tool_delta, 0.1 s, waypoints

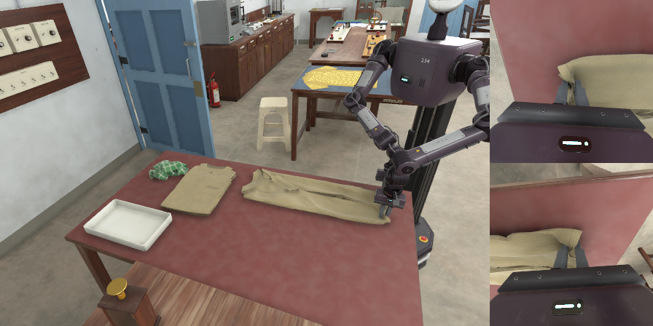R 584 914 1037, -18 94 -30, 92 5 -38, 13. L 534 917 920, -6 100 2, -93 -6 38, 13. Base. Camera 932, -4 55 83, 100 7 0

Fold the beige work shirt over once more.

R501492503500500499491 L500506503501500500493 B500500500
